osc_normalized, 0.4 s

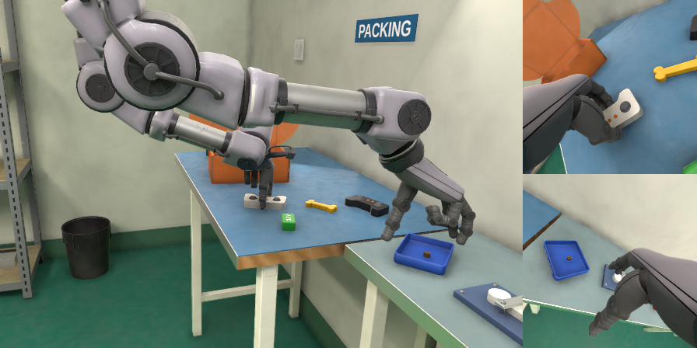R 622 -29 104, 0 0 -100, 100 0 0, 96, tips 15 -12 123, 26 105 124, 5 106 125, -11 40 66, -27 37 60. L 400 370 17, 0 0 -100, -19 -98 0, 39, tips 15 -18 125, 23 -72 126, 5 -72 125, -11 -40 66, -27 -37 59. Base. Camera 303 -623 377, 8 96 -28, 100 -8 4

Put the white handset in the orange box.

[0.000, 0.000, 0.000, 0.000, 0.000, 0.000, -1.00, 0.000, 0.000, 0.000, 0.000, 0.000, 0.000, 0.000, 0.000, 0.000, 0.000, 0.000, 0.000, 0.000, 0.000, 0.000, 0.001, 0.001, 0.038, 0.000, 0.000, 0.000, 0.56, 0.014, -0.150, -0.043, -0.003, 0.067, -0.023, 0.000, 0.078, -0.026, 0.000, -0.002, -0.023, 0.001, 0.000, -0.019, 0.000, 0.000, 0.000]
